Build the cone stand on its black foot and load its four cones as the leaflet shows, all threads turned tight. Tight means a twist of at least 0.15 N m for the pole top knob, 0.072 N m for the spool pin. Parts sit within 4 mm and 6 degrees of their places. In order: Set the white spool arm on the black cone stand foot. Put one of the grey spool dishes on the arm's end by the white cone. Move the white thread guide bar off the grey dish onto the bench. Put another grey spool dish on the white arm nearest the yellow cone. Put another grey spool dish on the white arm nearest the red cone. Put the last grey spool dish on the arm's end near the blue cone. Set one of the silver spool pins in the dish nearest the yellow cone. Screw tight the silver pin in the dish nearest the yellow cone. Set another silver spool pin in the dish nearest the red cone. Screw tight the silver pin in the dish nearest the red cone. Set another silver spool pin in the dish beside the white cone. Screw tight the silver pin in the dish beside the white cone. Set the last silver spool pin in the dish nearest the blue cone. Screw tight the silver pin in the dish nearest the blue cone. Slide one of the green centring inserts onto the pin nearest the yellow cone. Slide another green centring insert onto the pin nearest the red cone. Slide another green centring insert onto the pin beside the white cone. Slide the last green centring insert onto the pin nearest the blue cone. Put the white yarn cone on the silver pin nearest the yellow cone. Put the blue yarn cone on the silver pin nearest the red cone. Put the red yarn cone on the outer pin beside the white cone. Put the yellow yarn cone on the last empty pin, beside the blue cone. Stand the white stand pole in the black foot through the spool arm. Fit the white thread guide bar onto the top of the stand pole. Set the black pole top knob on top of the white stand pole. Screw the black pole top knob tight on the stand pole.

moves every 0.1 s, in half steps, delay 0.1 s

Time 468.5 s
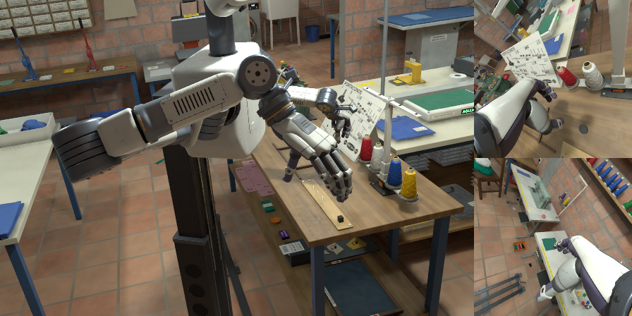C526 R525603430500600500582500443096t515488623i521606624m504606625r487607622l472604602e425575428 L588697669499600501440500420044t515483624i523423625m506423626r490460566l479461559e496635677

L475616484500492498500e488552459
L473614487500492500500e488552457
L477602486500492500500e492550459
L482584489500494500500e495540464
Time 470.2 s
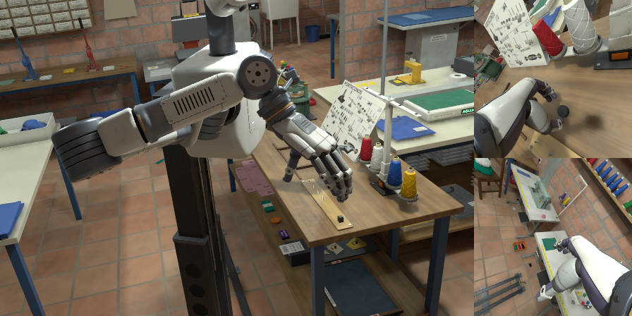C526 R525603430500600500582500443096t515488623i521606624m504606625r487607622l472604602e425575429 L581730665500600500446500416044t515483624i523423625m506423626r490460566l479461559e494649666

L500536500498498498500
L500546498
L500540500
L500524500
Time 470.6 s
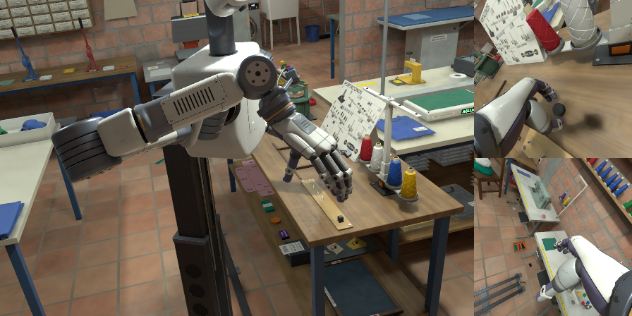C526 R525603430500600500582500443096t515488623i521606624m504606625r487607622l472604602e425575429 L581737665500600499447500415044t515483624i523423625m506423626r490460566l479461559e494652662

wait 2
L500500500
hold
Lt500495500i500505500m501506499
hold
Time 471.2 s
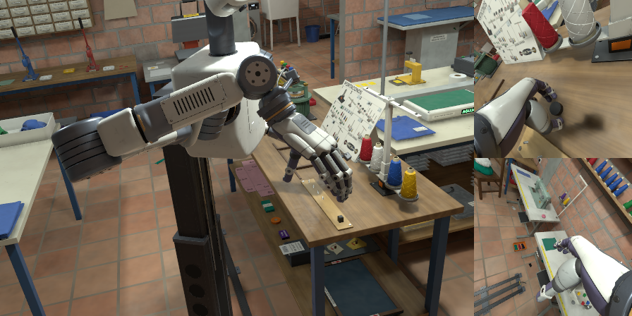C526 R525603430500600500582500443096t515488623i521606624m504606625r487607622l472604602e425575429 L581739665500600499447500415044t515483624i523423625m506423626r490460566l479461559e495653662

Li500505500
Lt500496500i500505500m500505500
Li500505500
Lt499497500i500505500m500504500
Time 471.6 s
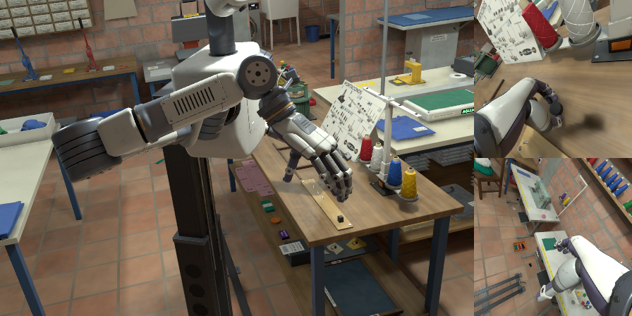C526 R525603430500600500582500443096t515488623i521606624m504606625r487607622l472604602e425575429 L581739665500600499447500415030t516477624i523431625m506431625r490460566l479461559e495653662

Lt499496500i500505500m500504500
Li500505500m500504500
Lt500496500i500505500m500504500
Lt500501500i501500500m500505500
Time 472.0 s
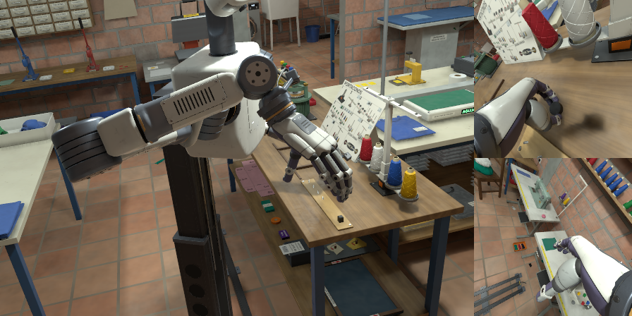C526 R525603430500600500582500443096t515488623i521606624m504606625r487607622l472604602e425575429 L581738665500600499447500415024t514474625i524436626m506435625r490460566l479461559e495653662

Li500499500m500502500
Lt501492498i499504499m500502499r500500499
Lt502484496i499507498m500503498r500500497l500500497
Lt501488498i499506499m500502499
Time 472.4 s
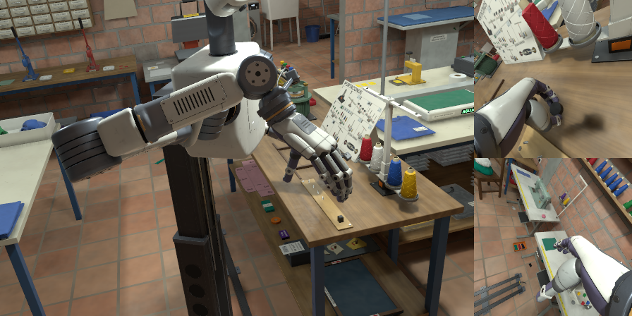C526 R525603430500600500582500443096t515488623i521606624m504606625r487607622l472604602e425575429 L581738665500600499447500415022t515473624i524436625m507436625r490460565l479461559e495653662

L500492500t501488497i499506498m499504498r500500497l501500497
L500478500i499507498m499505498r500500497l501499498
L500464500t501488497l501499498e497482519
L500462500m500506498r500500497l500500498
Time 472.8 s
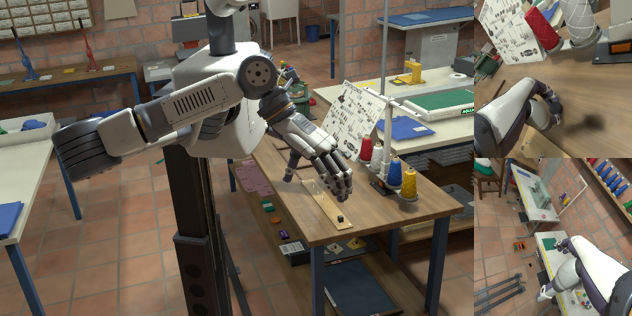C526 R525603430500600500582500443096t515488623i521606624m504606625r487607622l472604602e425575429 L581735665501600500447500415021t514472624i524436625m506436625r490460561l479460555e494651663

L500470500r500499497l500500498
Lt502487497l500500498
Li499508498r500499497l500499498
Ll500499498
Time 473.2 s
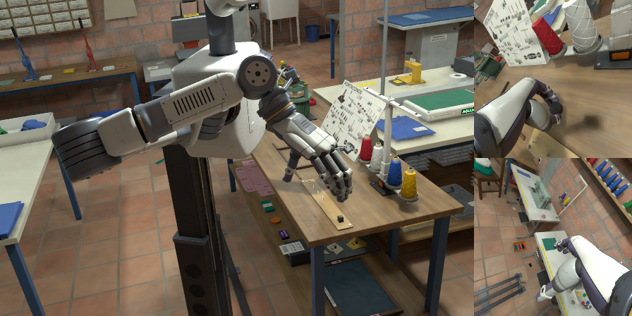C526 R525603430500600500582500443096t515488623i521606624m504606625r487607622l472604602e425575429 L581731665500600500447500415021t514472624i524436625m506437625r490459558l478460553e493650665

Lr500499498
L500496500t502486496l500499499
L502478498i498508497m500506497r500498499
L506454497500502500500t502485496i498509497
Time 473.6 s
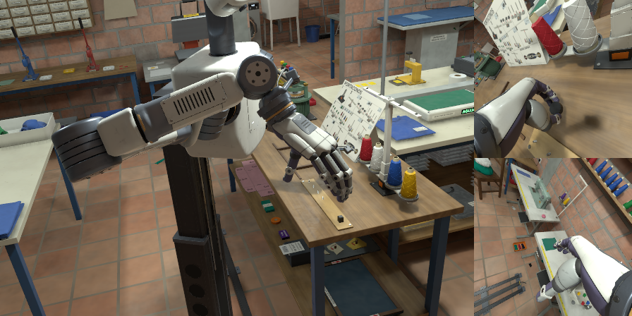C526 R525603430500600500582500443096t515488623i521606624m504606625r487607622l472604602e425575429 L581731665500600499447500415020t514472624i524436626m506437625r490458556l478458551e493649665

L511428496m500507497
L516408497e506466533
L515396495500502500500t502484496e509460537
L517390495500504500500e511460535
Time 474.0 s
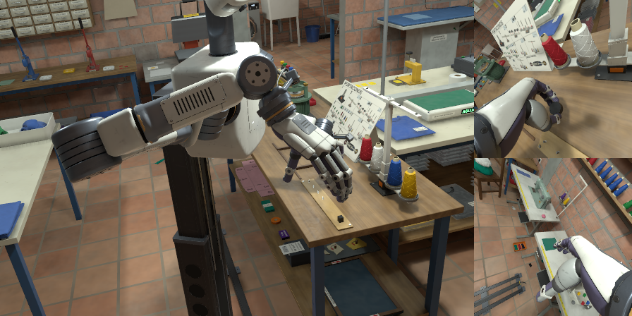C526 R525603430500600500582500443096t515488623i521606624m504606625r487607622l472604602e425575428 L584713664501600500446500416020t514472624i524437625m506437624r490457556l478458551e494643671

L517388493e512462530
L517388493500502500500e515466528
L517388495500504500500e519466525
L517386495e522470522
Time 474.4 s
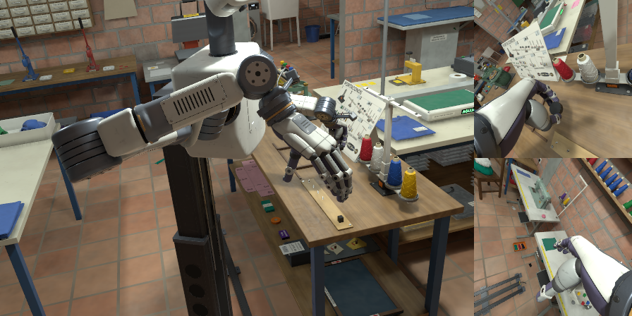C526 R525603430500600500582500443096t515488623i521606624m504606625r487607622l472604602e425575428 L586694663501600500444500417020t514472624i524437625m506437624r490457556l478458551e495638676

L517388495e526472520
L517388495500502500500e532476516
L517388495e536474516
L517388495500504500500e541474515
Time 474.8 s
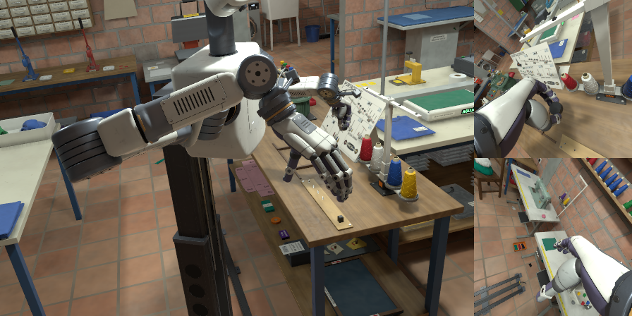C526 R525603430500600500582500443096t515488623i521606624m504606625r487607622l472604602e425575428 L590669662501600499443500418020t514472624i524437625m506437624r490457556l478458551e502631680

L517388493e546472516
L517388493500504500500
L521390492
L529394493500504500500e563440521
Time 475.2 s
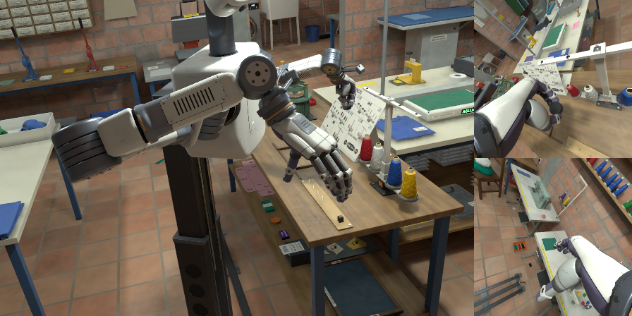C526 R525603430500600500582500443096t515488623i521606624m504606625r487607622l472604602e425575428 L594647660502600499441500419020t514472624i524437625m506437624r490457556l478458551e511625683

L554416484500508500500e570410526
L578440473502514498500e577396520
L597470465502516498500e581390509
L605488462500516498500
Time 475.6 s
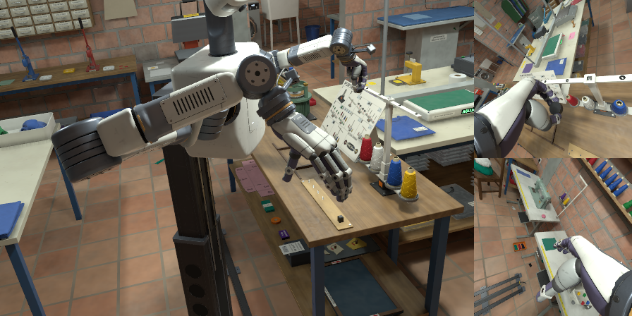C526 R525603430500600500582500443096t515488623i521606624m504606625r487607622l472604602e425575428 L607634656502600500435501424020t514472624i524437625m506437624r490457556l478458551e526607687

L603498464500516498500
L592502469499514496500
L572502474499512496500
L554502482499508496500
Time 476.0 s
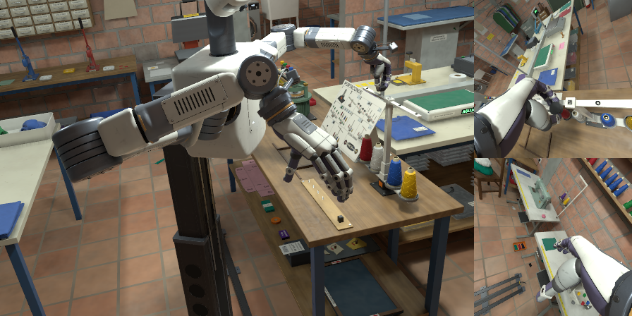C526 R525603430500600500582500443096t515488623i521606624m504606625r487607622l472604602e425575428 L625634649503600500428502431020t514472624i524437625m506437624r490457556l478458551e539583684

L531502490500506498500
hold
L502500500
hold
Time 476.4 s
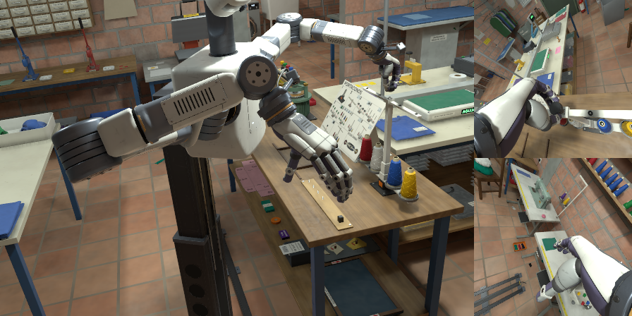C526 R525603430500600500582500443096t515488623i521606624m504606625r487607622l472604602e425575428 L629634648504600500426503432020t514472624i524437625m506437624r490457556l478458551e542579682

hold
hold
L498514502496500499500
L499528504493500497500
L499534506
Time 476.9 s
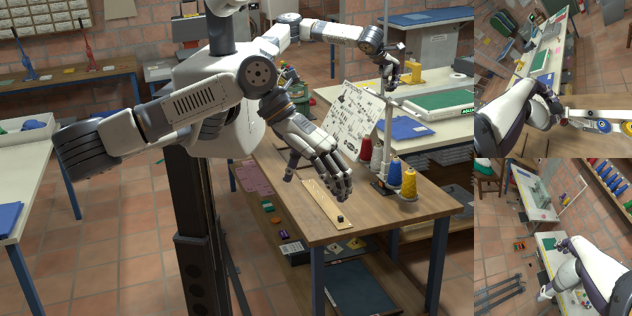C526 R525603430500600500582500443096t515488623i521606624m504606625r487607622l472604602e425575428 L629635648504600498426502432020t514472624i524437625m506437624r490457556l478458551e541581683

L501526504
L500518502
hold
L500502498
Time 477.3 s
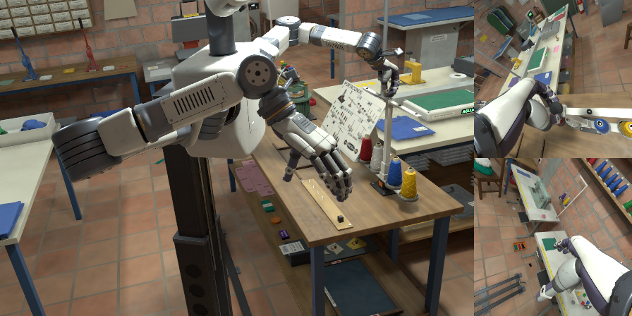C526 R525603431500600500582500443096t515488623i521606624m504606625r487607622l472604602e425575428 L629640649505600496426502432020t514472624i524437625m506437624r490457556l478458551e541582683

hold
hold
hold
hold
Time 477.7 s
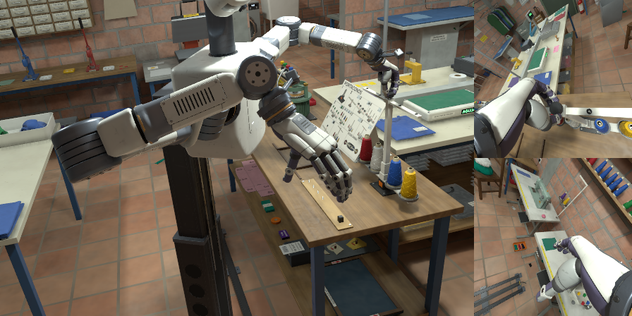C526 R525603430500600500582500443096t515488623i521606624m504606625r487607622l472604602e425575428 L629640649505600497426502432020t514472624i524437625m506437624r490457556l478458551e541582683

hold
Lt503484495i498510497m500506498
hold
L500502500500504500500
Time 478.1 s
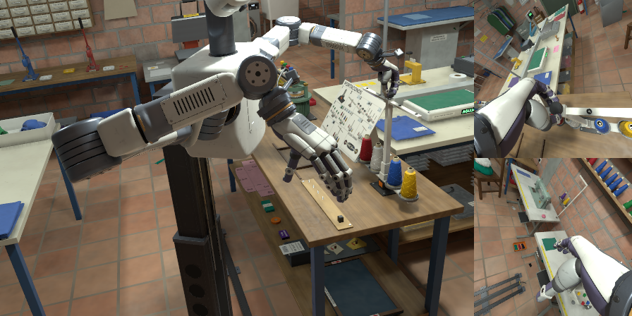C526 R525603430500600500582500443096t515488623i521606624m504606625r487607622l472604602e425575428 L629640649505600497426502432020t515472624i524436625m507437624r490457556l478458551e541582683

L500502500500518500500
L500502500502540500500
L500502502504570497500
L500502502504590497500
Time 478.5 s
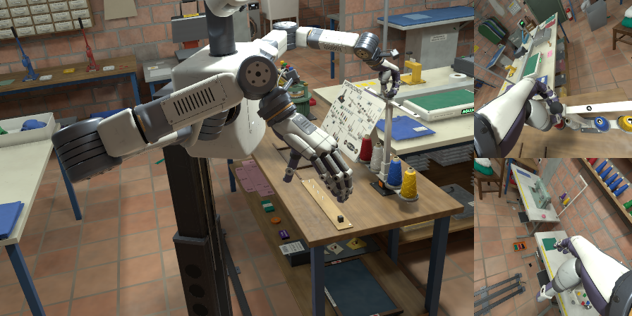C526 R525603430500600500582500443096t515488623i521606624m504606625r487607622l472604602e425575428 L629640648505600497412503453020t515472624i524436625m507437624r490457556l478458551e535591686

L500502502505600495500
L500502500505602495500e462562503
L500502500505602495500
L500500500506602497500
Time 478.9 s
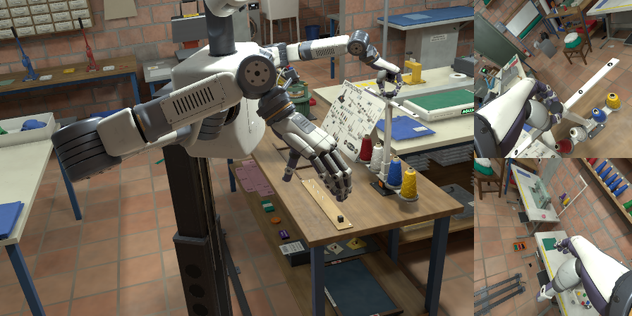C526 R525603431500600500582500443096t515488623i521606624m504606625r487607622l472604602e425575428 L629640649505600497402505518020t516472624i524436626m507437625r490457556l478458551e528605687

L502502500506602497500t500485496
L502502500504600497500
L502502502504594497500
L500502502503584495500
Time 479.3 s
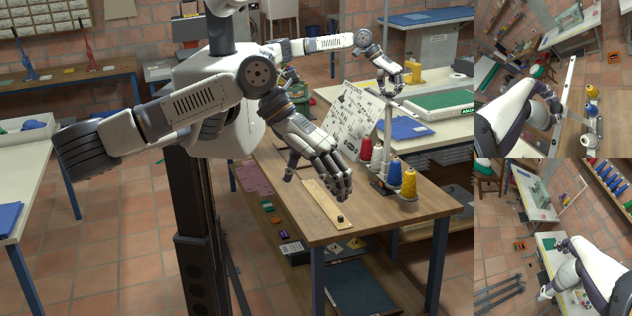C526 R525603431500600500582500443096t515488623i521606624m504606625r487607622l472604602e425575428 L629640648504600496434505575020t515472624i524436625m507437625r490457556l478458551e534596686

L500500502503554495500
L500500500
hold
hold
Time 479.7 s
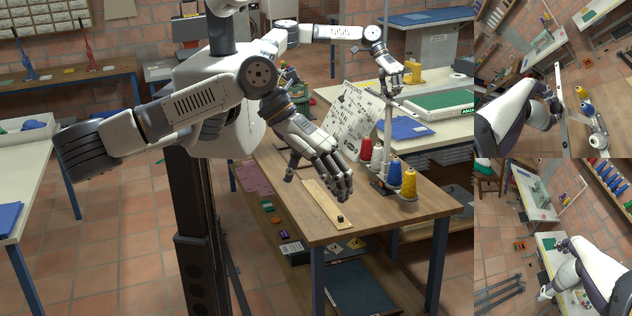C526 R525603430500600500582500443096t515488623i521606624m504606625r487607622l472604602e425575428 L629640648505600497453505588020t515472624i524436625m507437625r490457556l478458551e538585684

hold
hold
hold
L502500498500498500500t501492498i499505498m500503499
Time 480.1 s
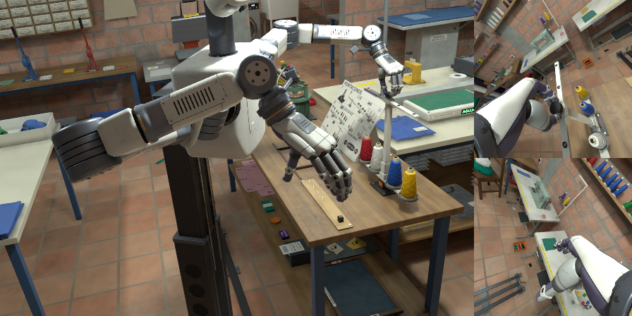C526 R525603431500600500582500443096t515488623i521606624m504606625r487607622l472604602e425575428 L629640649505600497453506588020t515472624i524436625m507437625r490457556l478458551e538585684

L500500500500492500500t500501500i500501500m500501500
L500500502498484500500t500502500i500498500m500498500
L498502500498472502500t500504500i500496500m500496500
L500502500496448503500t501505500i500493500m500493500r500501502l500501501e467590508
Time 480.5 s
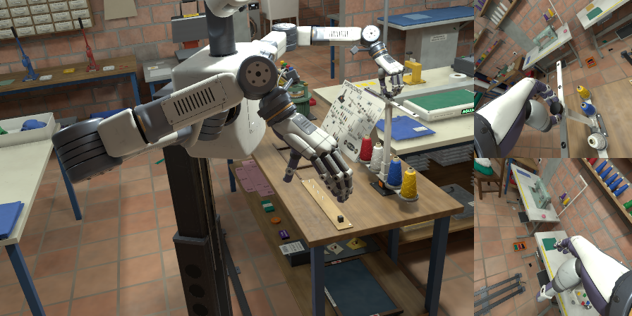C526 R525603430500600500582500443096t515488623i521606624m504606625r487607622l472604602e425575428 L629640649505600497445506583025t514475624i524434626m507435625r490457556l478458551e536590685

L500502498496422503500i500494500r500503503l501502505
L500500502496404503500t501501500i500497500r500502506l500501503
L498498502496398503500r500501504l501501506
L500498500494398503500r500500503l501501504e484526501
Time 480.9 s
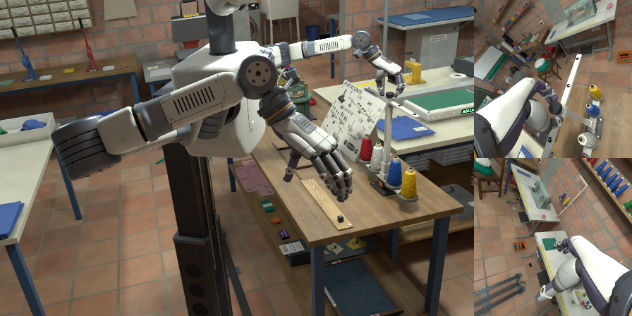C526 R525603431500600500582500443096t515488623i521606624m504606625r487607622l472604602e425574429 L629640649505600497408505539033t515478624i524429625m507429625r490460561l478460555e528606686

L502500498494398503500r500500502
L504500499494398503500r500500502l500500502
L504498499496398503500r500500502l500500501
L502500502496398503500r500500502l500500501
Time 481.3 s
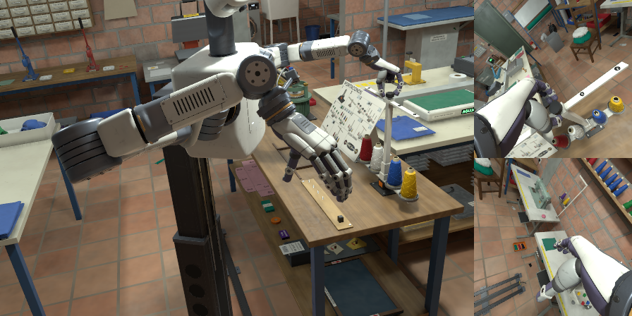C526 R525603430500600500582500443096t515488623i521606624m504606625r487607622l472604602e425575428 L629640648505600496404504472033t515477624i524429625m507429625r490460564l479461559e531601686

L500500502494396503500r500500502
L500498502494396503500e589330445
L500500498496414503500
L501500496498454502500
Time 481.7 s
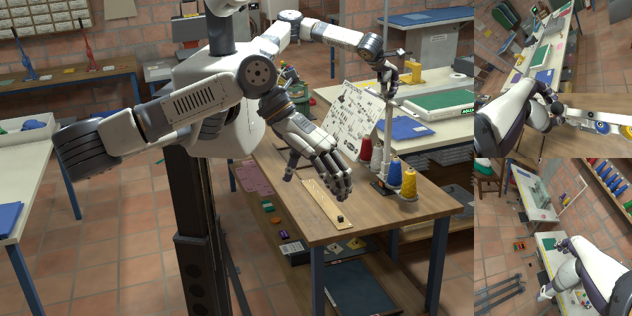C526 R525603430500600500582500443096t515488623i521606624m504606625r487607622l472604602e425575428 L629640649505600497441501419033t515477624i524429625m507429625r490460565l479461559e546571678

L502500500498484500500
L499500504498498500500
hold
L498500500t500496500i500505500m500505500
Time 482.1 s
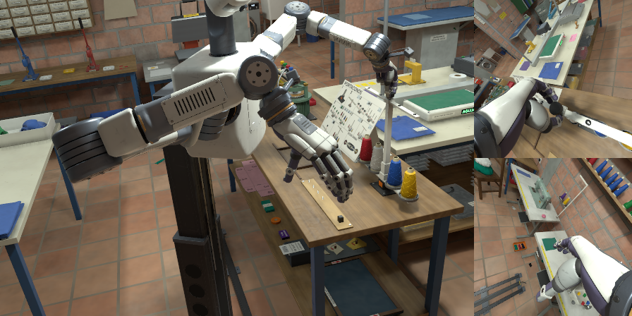C526 R525603431500600500582500443096t515488623i521606624m504606625r487607622l472604602e425575428 L629640649505600497447500415033t515477624i524429625m507429625r490460566l479461559e548570677

L502500498500504502500
L503500495503508504500i500505500m500505500
L504498497503508506500t500497500i500506500m500505500
L502498500503508506500t500501500i500501500m500505500
